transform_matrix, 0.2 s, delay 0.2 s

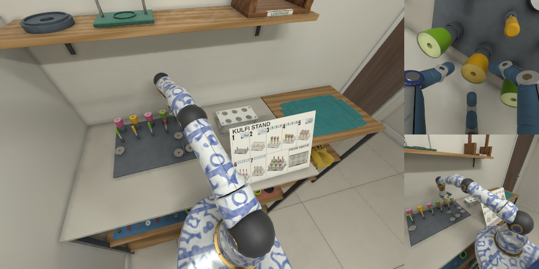R 775 109 122, 34 -18 -92, 0 98 -19, 61, tips 0 -38 146, 33 19 147, -33 19 147. Base. Head -14 50. Camera 15 133 764, 62 -15 -77, -23 -97 0
matrix: -0.941 0.002 0.337 0.775 -0.063 0.981 -0.182 0.109 -0.331 -0.192 -0.924 0.122; gripper: 0.061; thumb: 0.000 -0.038 0.146; index: 0.033 0.019 0.147; middle: -0.033 0.019 0.147
base: 0.000 0.000 0.000
head: -0.237 0.878

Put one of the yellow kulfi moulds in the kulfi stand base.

matrix: -0.941 0.002 0.339 0.775 -0.063 0.981 -0.181 0.109 -0.333 -0.192 -0.923 0.100; gripper: 0.047; thumb: 0.000 -0.031 0.146; index: 0.027 0.016 0.147; middle: -0.027 0.016 0.146
